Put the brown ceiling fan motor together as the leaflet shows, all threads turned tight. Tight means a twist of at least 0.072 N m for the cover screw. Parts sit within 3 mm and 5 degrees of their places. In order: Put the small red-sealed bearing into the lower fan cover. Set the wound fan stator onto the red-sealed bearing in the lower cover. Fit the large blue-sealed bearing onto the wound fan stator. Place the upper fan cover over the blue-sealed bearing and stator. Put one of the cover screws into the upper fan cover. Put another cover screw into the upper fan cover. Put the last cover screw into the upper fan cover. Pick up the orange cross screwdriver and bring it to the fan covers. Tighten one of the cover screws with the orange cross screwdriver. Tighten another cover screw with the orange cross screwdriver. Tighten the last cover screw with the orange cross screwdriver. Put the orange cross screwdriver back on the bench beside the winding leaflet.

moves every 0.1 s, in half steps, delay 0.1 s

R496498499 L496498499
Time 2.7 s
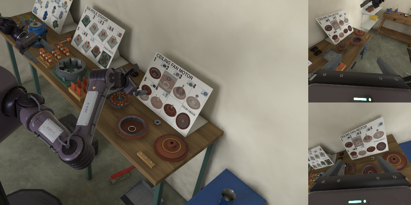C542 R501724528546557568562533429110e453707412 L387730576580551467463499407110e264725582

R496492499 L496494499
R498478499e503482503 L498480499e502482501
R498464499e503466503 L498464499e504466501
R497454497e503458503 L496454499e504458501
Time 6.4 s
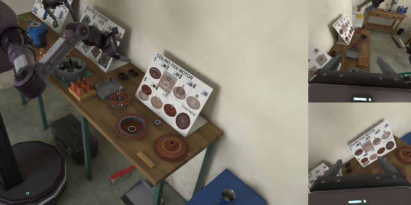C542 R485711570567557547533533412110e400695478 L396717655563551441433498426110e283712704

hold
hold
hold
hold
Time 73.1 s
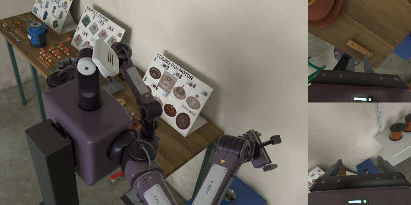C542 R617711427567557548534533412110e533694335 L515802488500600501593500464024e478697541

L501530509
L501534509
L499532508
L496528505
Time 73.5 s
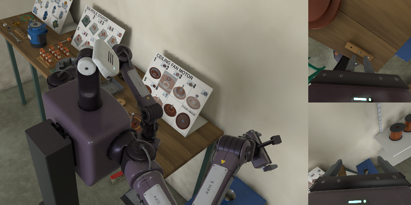C542 R617711427567557548534533412110e533694335 L516807490500600501593500464024e478700541

L497522501498500499500
L498512499
L496504499500500500500
hold
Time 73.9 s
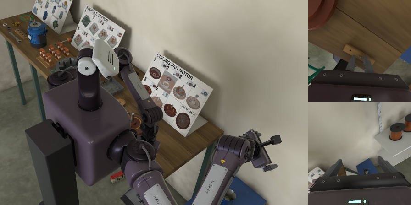C542 R617711427567557548534533412110e533694335 L516812490500600500593500464024e478704541

L497498501
L497498501500500500476
hold
hold
hold
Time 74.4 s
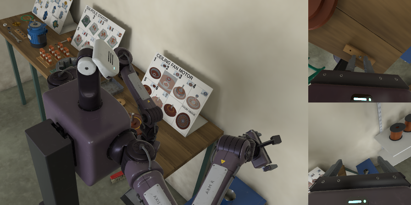C542 R617711427567557548534533412110e533694335 L516812490500600500593500464024e478704541

hold
hold
L497494501
L494476504500502500500
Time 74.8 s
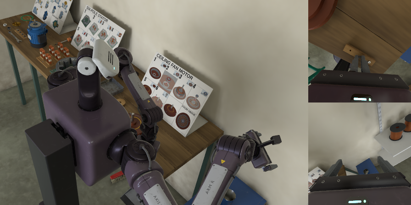C542 R617711427567557548534533412110e533694335 L516812490500600500593500464008e478704541

L485456512500506500500
L463448534500514500500e462454531
L441448554500524500500e438446544
L428456566500530500500e422450547
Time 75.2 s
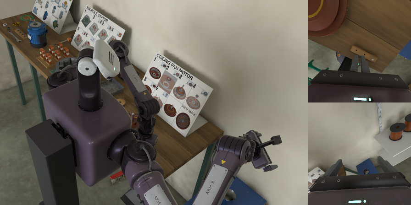C542 R617712427567557548534533412110e533695335 L511803496500600500590500456008e474697545

L424470571500530500500
L424484573499530502500
L424496573499530502500
L424504571500528500500e387514532
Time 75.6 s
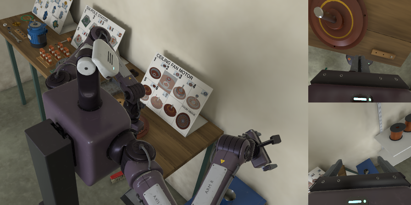C542 R617711428567557548535533412110e533695335 L495797512500600500577500436008e453689555

L428506568500526500500e378538527
L441508554502522501500e406528516
L457506538502516501500e439518504
L478502520
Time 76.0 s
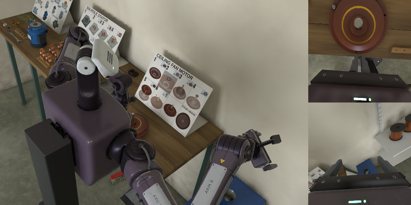C542 R617711428567557548535533412110e533694335 L481799525500600500564500424008e429693561

L494500504500502500500
hold
hold
L499510502
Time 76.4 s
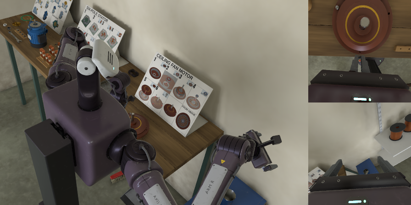C542 R617711427567557548534533412110e533695335 L479799526500600500563500422008e424694561

L501522503
L499522502
L499514502
L498512499
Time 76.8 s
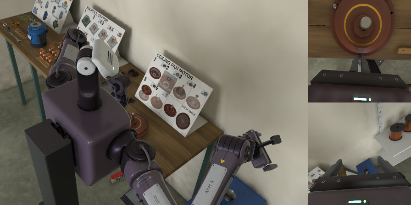C542 R617711428567557548534533412110e533695335 L480803527500600500563500422008e426696561

L496510499
L498506499
hold
hold
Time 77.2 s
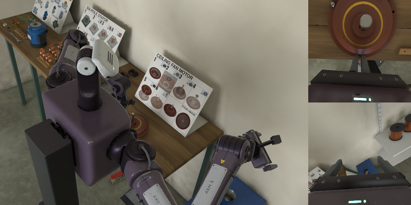C542 R617711427567557548534533412110e533695335 L480805527500600500563500422008e427697561

hold
L496504501
L496508501e497516501
L498506499e499516502
L498502499e500506500
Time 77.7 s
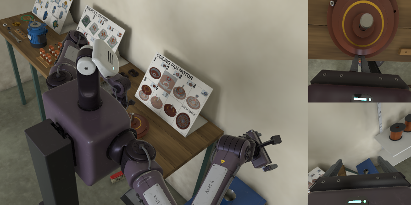C542 R617711427567557548534533412110e533694335 L480806527499600500563500422008e426699561

Le500500500
hold
hold
L498500499501500498510
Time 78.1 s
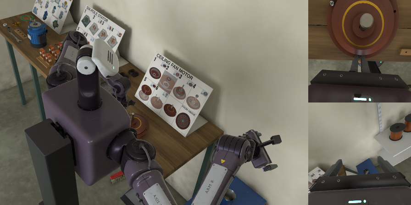C542 R617711427567557548534533412110e533694335 L480806527500600500563500422008e426699561

L498500499501500498508
hold
hold
L498496499
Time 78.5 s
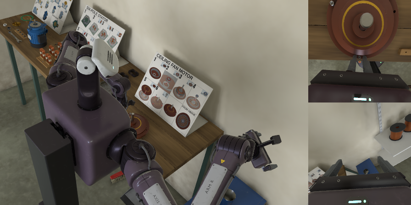C542 R617711427567557548534533412110e533694335 L480806527500600500563500422018e426700561

L499478497500502500500
L506462489500504500508
L530464468500510500500
L555474445500520500500e589484493
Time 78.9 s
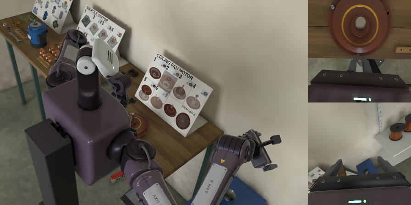C542 R617711428567557548534533412110e533694335 L482801525500600500561500421016e426698561

L567482435500524500500
L569486431500524500500
L569490429500524500500
L567496430500526500500
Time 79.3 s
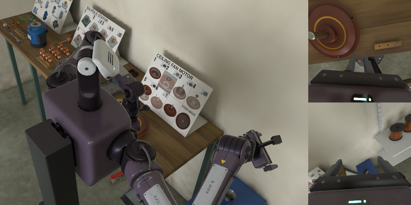C542 R618711427567557548534533412110e533695335 L497797510500600500546500411024e447695558

L564502431498526499500e594502455
L566508432498524499500
L566516434501524498500
L560518438501522498500
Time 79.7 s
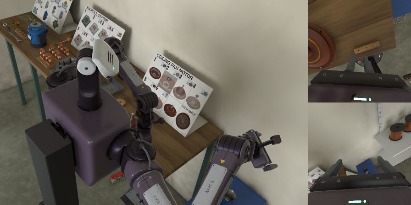C542 R617711427567557548534533412110e533694335 L513798495500600500528500404024e469696548

L546514453500518500500
L530510468498512499500
L513504486499506497500
L501500496
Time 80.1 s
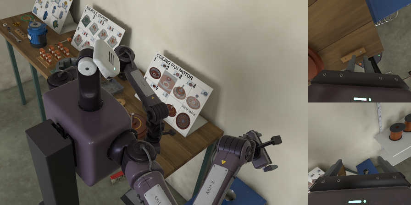C542 R617712427567557548534533412110e533694335 L522802485500600500516500401024e481700538

hold
hold
L502516501
L506532502
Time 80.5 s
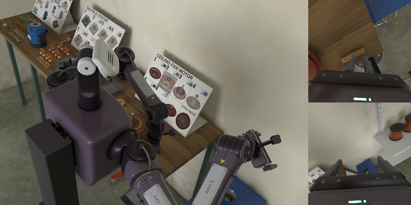C542 R617711428567557548534533412110e533694335 L522802485500600500515500401024e481700538

L506534502
L504530501
L500528500
L498524499
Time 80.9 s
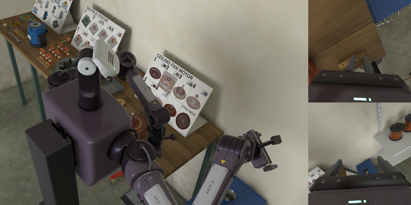C542 R617711427567557548534533412110e533694335 L524810485500600500515500401024e483704536

L496512499
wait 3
L497498501500500500476
hold
hold
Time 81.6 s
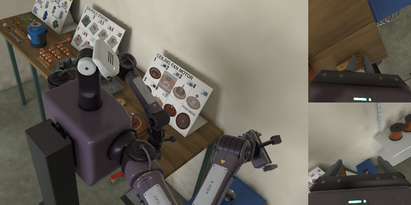C542 R617711427567557548534533412110e533694335 L524812485500600500515500401024e483706535

hold
hold
hold
L497488503
